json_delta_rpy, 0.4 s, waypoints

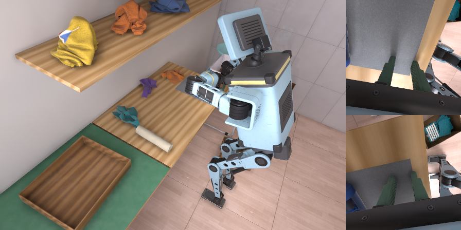R 353 -329 13, 0 0 -100, -100 -7 0, 30. L 341 -143 13, 0 1 -100, -100 -6 0, 32. Base. Camera -97 1198 1149, 35 -63 -69, -82 -57 10

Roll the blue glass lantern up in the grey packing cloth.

{"right": {"position": {"x": 7.7, "y": 0.3, "z": -1.1}, "grip": 0.09}, "left": {"position": {"x": 6.8, "y": 0.1, "z": -2.0}, "rotation": {"roll": 0.2, "pitch": 0.4, "yaw": 0.0}, "grip": 0.11}}
